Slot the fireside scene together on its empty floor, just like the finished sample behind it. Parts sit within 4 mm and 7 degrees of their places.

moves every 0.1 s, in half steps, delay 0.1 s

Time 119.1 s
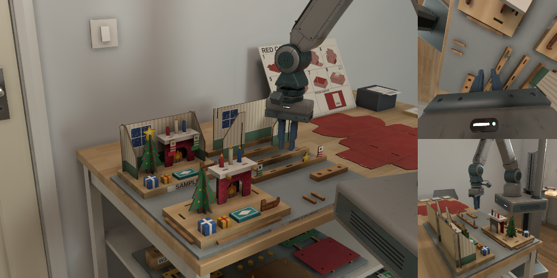C521 R551609523499600500412500547016e593481487

R548516570500536500500
R545516564500536500500e512514537
R537514556500536500500
R528510545500536500500
R524510535502530500500
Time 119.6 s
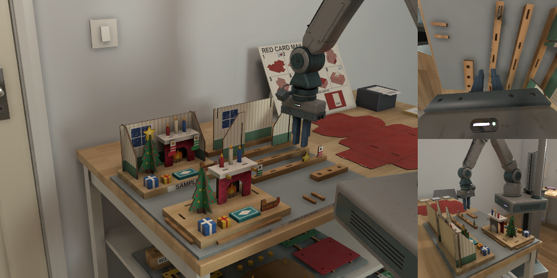C521 R563614540499600499433500574016e596485497

R524512535502520500500
R524518535500510500500
R524526533
R517536523
R506546510
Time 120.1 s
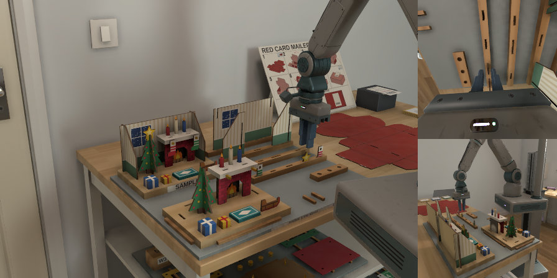C521 R569619549499600500444500583016e596489503

R500544502
R500532500
R500518500
R500508500
hold
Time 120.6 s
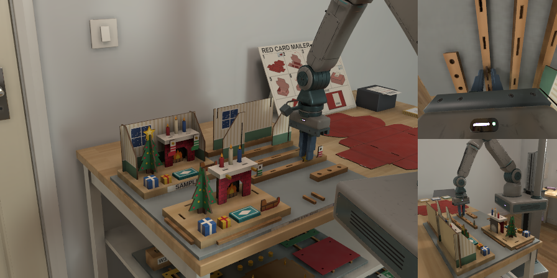C521 R569628550499600500443500582016e593494509

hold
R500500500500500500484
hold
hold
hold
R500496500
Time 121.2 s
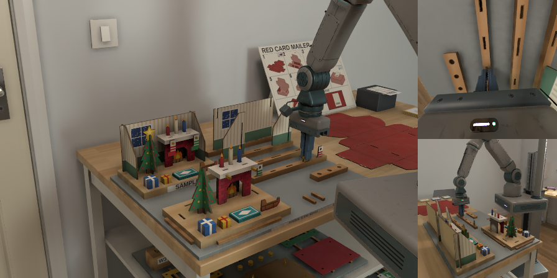C521 R569628550499600500443500582003e593495509

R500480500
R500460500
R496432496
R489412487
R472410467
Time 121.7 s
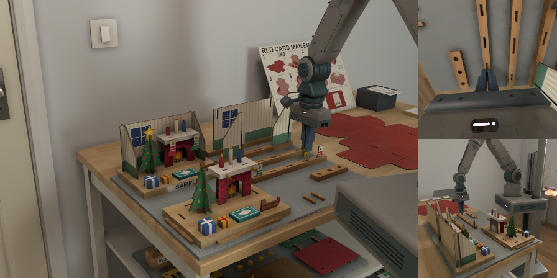C521 R569619549499600500443499582004e596490504

R455422450
R441442437
R432460429
R428470424
R426474424
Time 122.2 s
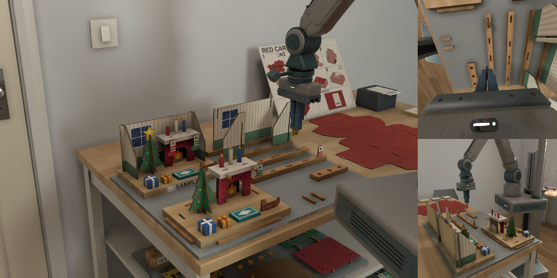C521 R556601536500600500443500582003e597480487

R428476424
R426474424
R428474424
R428474424
R426474424
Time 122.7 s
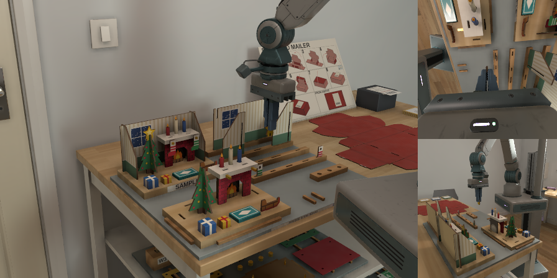C521 R536593515500600500443500582003e592478477

R426476424
R428476424
R428474424
R428474424
R428478424e467514486
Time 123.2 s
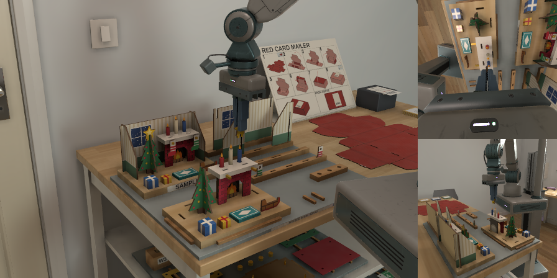C521 R516586494500600500443500582003e586479470

R428494426
R432510431
R453536450
R477554475
R494550492
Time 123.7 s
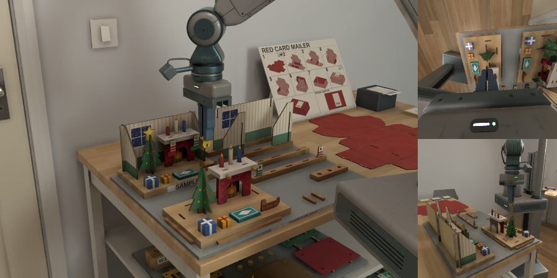C521 R498587475500600500443500582003e574485466

R500532498
R502514500
hold
R500500502
hold
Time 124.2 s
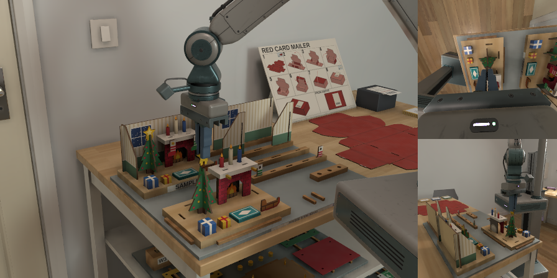C521 R497595474499600500443500582003e570488466

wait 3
R500506500
R498510500
R498512500
R500512500
R502514500
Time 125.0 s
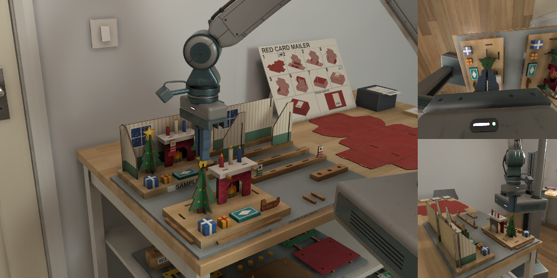C521 R496597475500600500443500582003e569489466

R500518500
R500522500
R502524500
R502520500
R502516502
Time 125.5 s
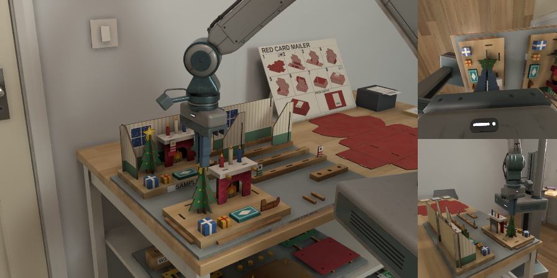C521 R496601475499600500443500582003e568490467

R502508500
R502502500
hold
hold
hold
R500502500500502500510
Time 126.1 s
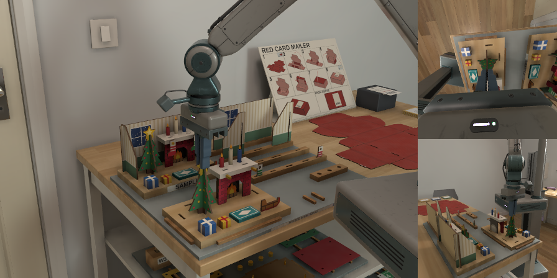C521 R497601475499600500443500582003e568490466

hold
hold
hold
R502494502
R500476500
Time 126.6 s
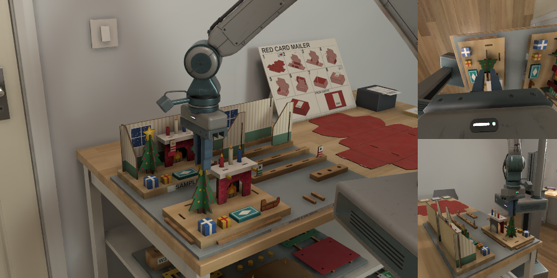C521 R497601475499600500444500583013e567490466

R502460504500498500500
R507456526
R515460553
R520474579
R525488597500500500503
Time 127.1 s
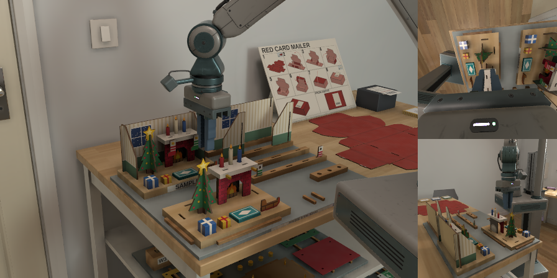C521 R499592482499600500443500582013e572487468

R525496605
R527498605
R527500603
R525500603
R525500605
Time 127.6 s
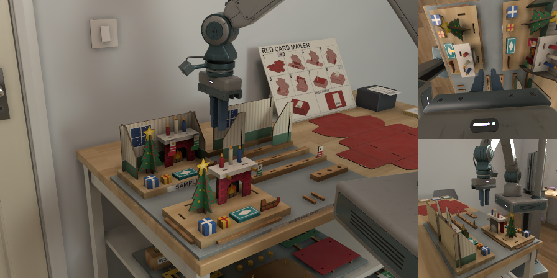C521 R506591510499600500443500582016e576487478

R527500605
R527498603
R525498603
R525500603e507524556
R525500605
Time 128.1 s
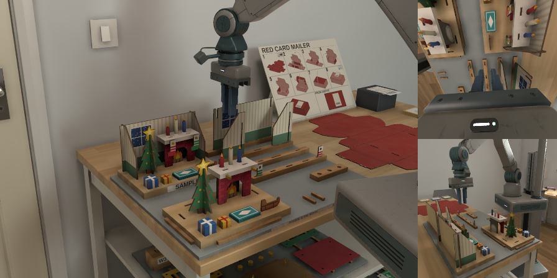C521 R514590539499600500443500582016e577491491

R527498605
R527500603
R525500603
R525500603
R523502593
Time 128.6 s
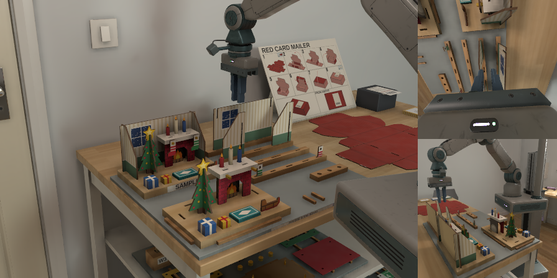C521 R521590567499600500443500582016e579500506

R520506577
R513514551
R507526528
R503540510
R500548504
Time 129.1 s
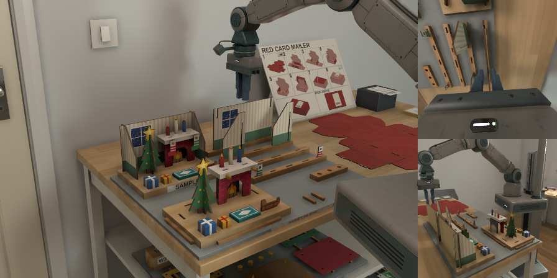C521 R525595582499600500443500582016e579511516

R500544500
R500530500
R500514500
hold
hold
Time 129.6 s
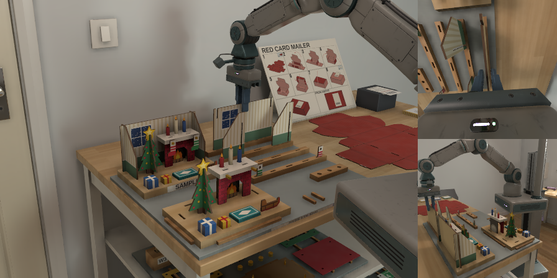C521 R525603583499600500443500582016e578514518

hold
R500500498500500500484
hold
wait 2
R500488500
R500470500
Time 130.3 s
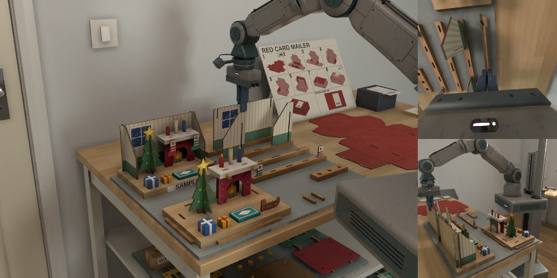C521 R525603582499600500443500582003e578514518

R502444500
R502416500
R500396498
R500390494
R497392486
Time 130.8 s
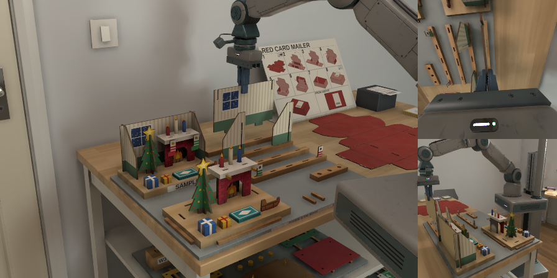C521 R525586582499600500443499582003e580509515

R495394474
R488412453
R480442427
R475476407
R475506399
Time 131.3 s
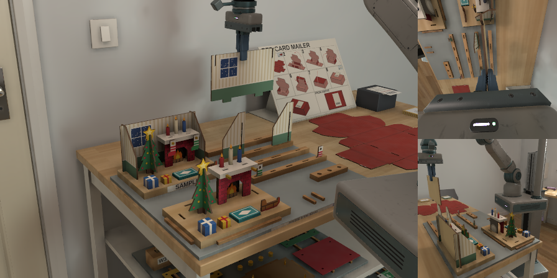C521 R522561572499600500443499582003e581499506

R475524399
R475530399e508470454
R473530399e506474458
R473530397
R473530397
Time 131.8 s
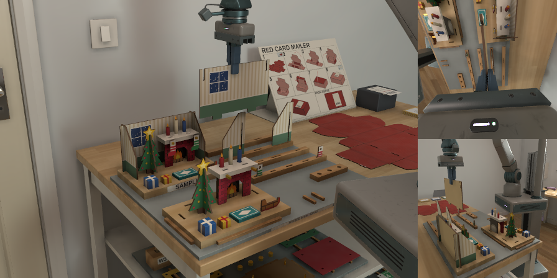C521 R515567544499600500443500582003e583488491

R473530397
R473528399
R475528399
R473530399
R473532401
